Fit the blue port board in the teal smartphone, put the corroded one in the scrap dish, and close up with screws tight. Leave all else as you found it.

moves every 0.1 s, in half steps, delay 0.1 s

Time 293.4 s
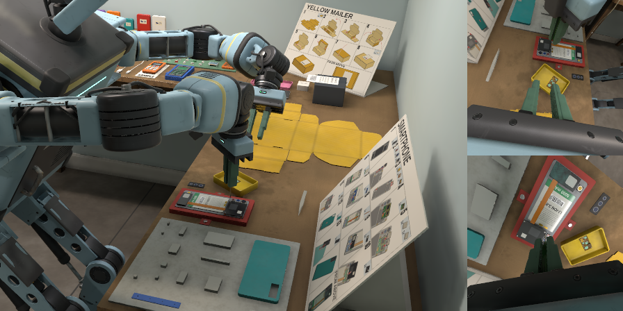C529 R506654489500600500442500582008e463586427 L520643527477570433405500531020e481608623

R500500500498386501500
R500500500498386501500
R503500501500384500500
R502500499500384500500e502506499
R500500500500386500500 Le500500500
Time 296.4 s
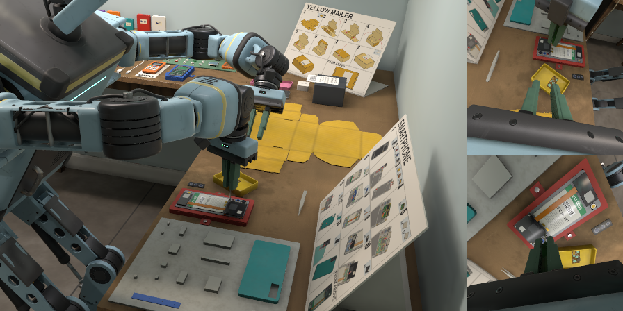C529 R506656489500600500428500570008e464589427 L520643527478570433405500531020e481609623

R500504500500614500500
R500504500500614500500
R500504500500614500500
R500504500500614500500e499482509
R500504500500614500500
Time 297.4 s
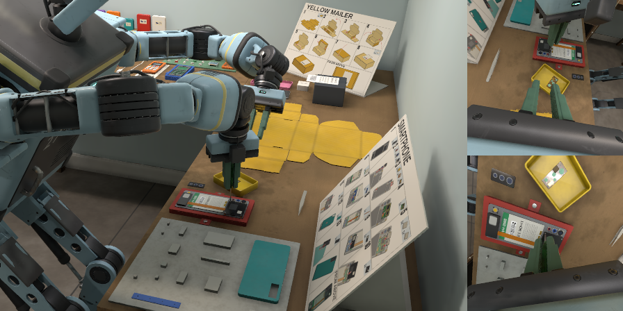C529 R507656489500600500597500524008e463581430 L520643527478570433405500531020e481609623

R500488500
R500494500500500500500
hold
hold
R502500499500452500500e500500500
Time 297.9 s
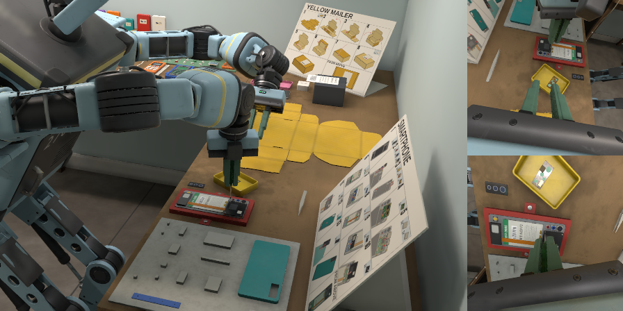C529 R507654489500600500599500513008e463580430 L520643527478570433405500531020e481609623

R504500499500404500500
R510500499498388501500
R514500497498388501500
R514498497500388500500e509548490
R516498497500390500500e506558487
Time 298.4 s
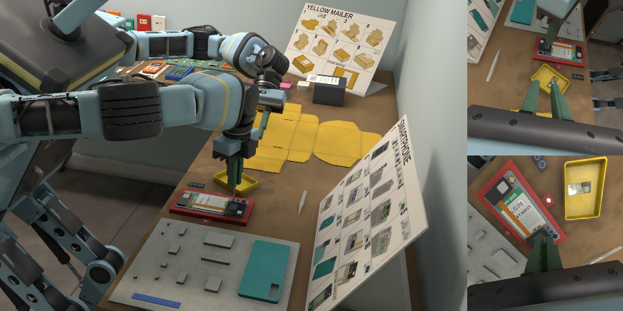C529 R509653489500600500543500590008e464586429 L520643527478570433405500531020e481608623

R519502493500394500500e505542496
R519500493500394500500e503518501
R518498496499392498500
R516500497499392498500
R514500497500390500500
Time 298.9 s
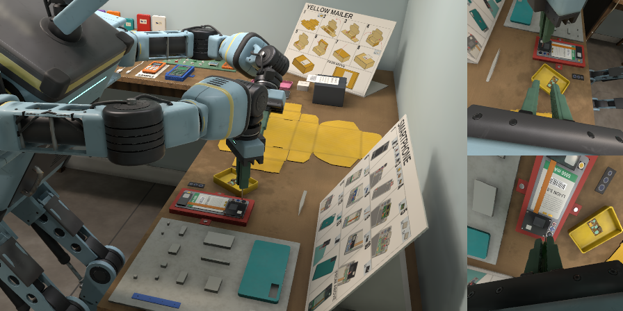C529 R514654487500600500455500589008e465592429 L520643527478570433405500531020e481609623

R509500497498388501500
R508500497500388500500
R506500498500388500500
R502500499500388500500
R500500500498386501500
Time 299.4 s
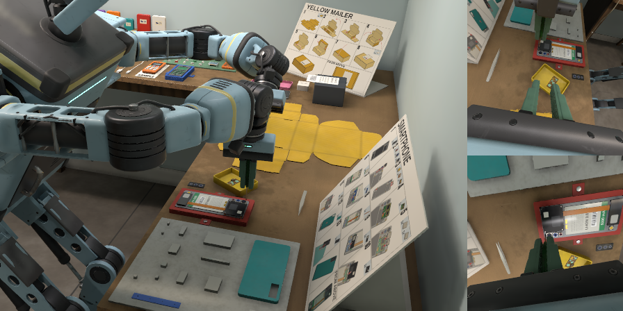C529 R516654486500600500400500505008e465595429 L520643527478570433405500531020e481609623

R502500499498388501500
R503500501500388500500
R501500502500386500500e501498502
R500500500500386500500
R500500500500388500500
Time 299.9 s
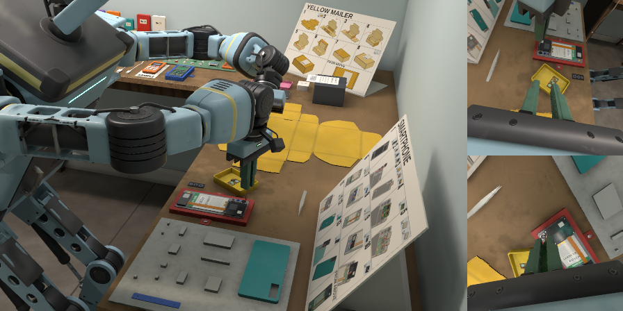C529 R516654487500600500448500415008e465596430 L520643527478570433405500531020e481609623

R502500499500422500500
R502500499500468500500
hold
hold
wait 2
R498500501
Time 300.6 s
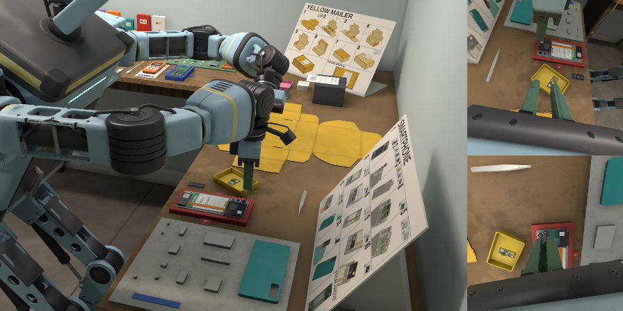C529 R516654487500600500491500400008e465597430 L520643527478570433405500531020e481609623

hold
hold
R500508500
R500514500500506500500
R500512500500546500500
